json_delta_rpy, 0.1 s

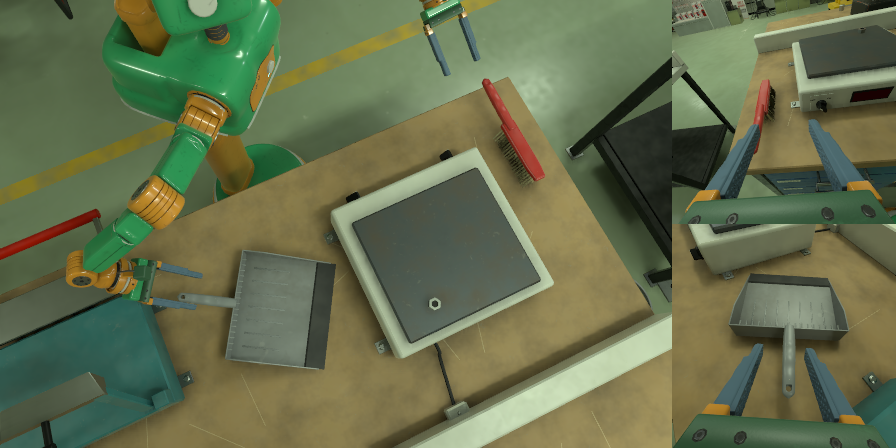R 154 -478 962, 68 16 -71, 21 -98 -2, 55. L 529 203 1017, 67 -56 -49, -68 -73 -9, 65. Camera 485 -509 2048, -9 24 -97, 94 34 0

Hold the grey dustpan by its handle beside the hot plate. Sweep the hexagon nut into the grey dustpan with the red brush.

{"right": {"position": {"x": 3.4, "y": -1.6, "z": -7.7}, "rotation": {"roll": -0.1, "pitch": -0.3, "yaw": 0.6}}, "left": {"position": {"x": 10.8, "y": 8.1, "z": -8.1}, "rotation": {"roll": 1.7, "pitch": -0.5, "yaw": 3.5}}}
